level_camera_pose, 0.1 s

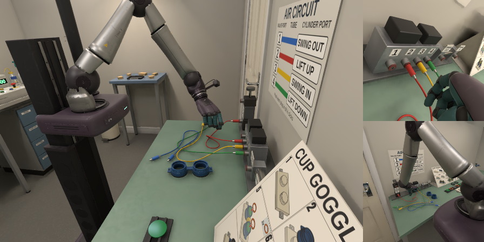R 112 383 707, 10 99 -11, 39 -14 -91, 14, tips 17 27 107, 17 68 108, 7 43 74, -10 41 64, -21 39 58. Base. Camera 454, -3 43 90, 100 7 0
R528596427510599489539486409014t500500500i500500500m500500500r500500500l500500500 B500500500

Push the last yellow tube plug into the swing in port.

R523596444509599495566490425014t500500499r500500501l500500502
